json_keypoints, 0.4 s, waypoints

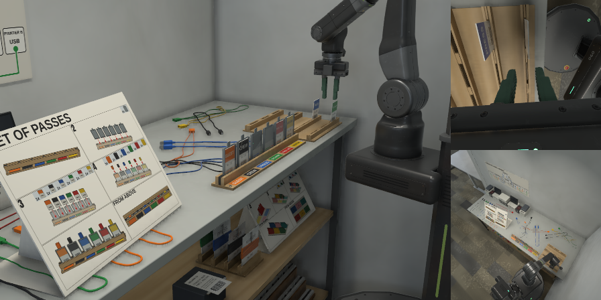R 365 -53 1021, -1 1 -100, -95 -32 0, 28. Base. Camera -723 1481 1413, 69 -65 -31, -69 -73 0
{"arm": {"points": [366.3, -54.2, 1141.3, 387.9, -45.3, 1021.2, 342.7, -60.5, 1021.5]}, "base": [0.0, 0.0, 0.000]}

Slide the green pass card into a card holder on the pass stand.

{"arm": {"points": [380.5, -115.2, 1134.0, 403.8, -108.7, 1014.1, 358.0, -121.9, 1013.9]}}
